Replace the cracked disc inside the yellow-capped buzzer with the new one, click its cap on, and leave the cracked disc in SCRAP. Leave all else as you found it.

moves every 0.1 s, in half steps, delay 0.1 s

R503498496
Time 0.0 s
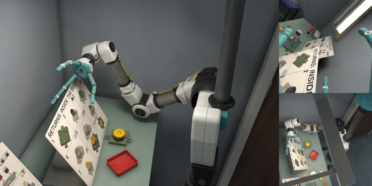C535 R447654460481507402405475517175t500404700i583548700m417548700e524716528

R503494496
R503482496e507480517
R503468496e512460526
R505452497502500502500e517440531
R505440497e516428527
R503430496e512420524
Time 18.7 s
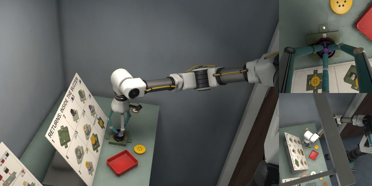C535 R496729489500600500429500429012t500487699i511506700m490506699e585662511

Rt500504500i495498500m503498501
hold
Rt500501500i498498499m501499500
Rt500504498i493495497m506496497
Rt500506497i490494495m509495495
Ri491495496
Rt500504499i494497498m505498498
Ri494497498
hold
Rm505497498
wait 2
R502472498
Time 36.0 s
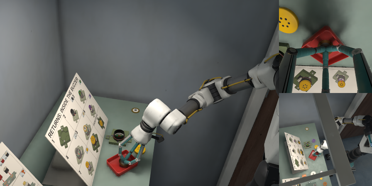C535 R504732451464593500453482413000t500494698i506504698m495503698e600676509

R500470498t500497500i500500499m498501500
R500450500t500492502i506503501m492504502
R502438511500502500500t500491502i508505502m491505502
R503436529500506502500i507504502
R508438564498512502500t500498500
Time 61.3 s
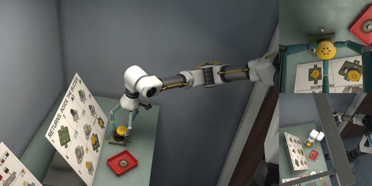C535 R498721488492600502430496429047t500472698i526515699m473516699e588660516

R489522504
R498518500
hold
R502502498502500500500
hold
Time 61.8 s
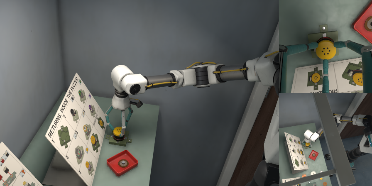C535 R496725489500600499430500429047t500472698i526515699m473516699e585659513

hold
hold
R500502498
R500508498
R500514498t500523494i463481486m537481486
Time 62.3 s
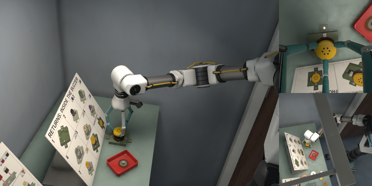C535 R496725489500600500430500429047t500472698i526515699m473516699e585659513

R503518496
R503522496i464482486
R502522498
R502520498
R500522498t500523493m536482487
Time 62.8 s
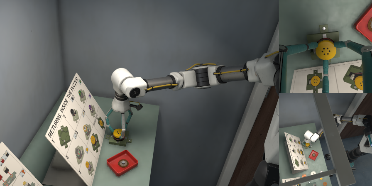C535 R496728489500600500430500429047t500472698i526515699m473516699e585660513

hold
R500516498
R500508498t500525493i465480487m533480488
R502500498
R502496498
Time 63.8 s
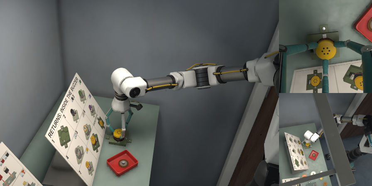C535 R496728489500600500430500429047t500472698i526515699m473516699e585660513

Rt500506499i491495498m509495498
R500498498t500499500i501500500m499500500
Rt500499500i501500500m499500500
Rt500498500i501501500m499500500
Rt500498500i501501500m498501500
Rt500494500i505503500m495503500
Rt500488501i511507500m490506500
Rt500487501i511507500m491505500
Ri507504500
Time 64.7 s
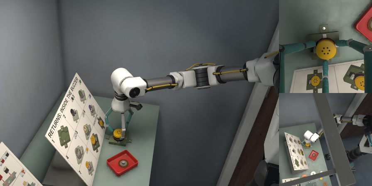C535 R496728489500600500430500429069t500460699i536521699m464521699e585660513

hold
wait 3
R502494498
R502480498
R505460497
R511434496502500511500
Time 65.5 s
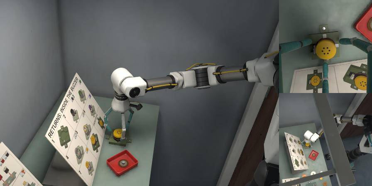C535 R496727489500600500430500429079t500454699i540523699m461523699e585660513

R520416491504500523500
R534414491508500536500
R549418488511500544500
R566424482512500549500
R576426478512500549500
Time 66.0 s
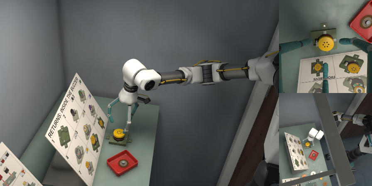C535 R500712488481598505431490429079t500454699i540523699m461523699e598660523

R581434475510500538500
R575446476506500525500
R552464482
hold
R511492494
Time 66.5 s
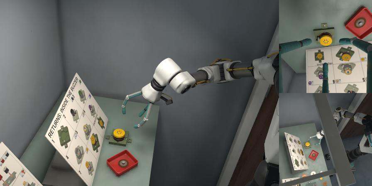C535 R512701485460591510434479428079t500454699i540523699m461523699e611660529

R505496497500500500500
hold
hold
hold
hold
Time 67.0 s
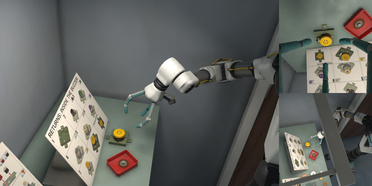C535 R513700485460591510434479428079t500454699i540523699m461523699e612660529

R500498498
hold
hold
hold
hold
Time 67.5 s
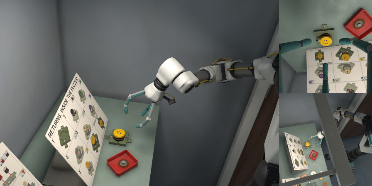C535 R513700485460591510434479428079t500454699i540523699m461523699e612660529

hold
hold
hold
hold
hold
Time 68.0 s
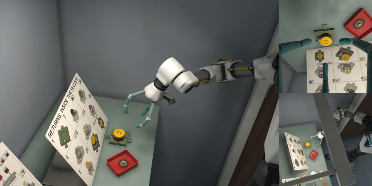C535 R513700485460591510434479428079t500454699i540523699m461523699e612660529

done
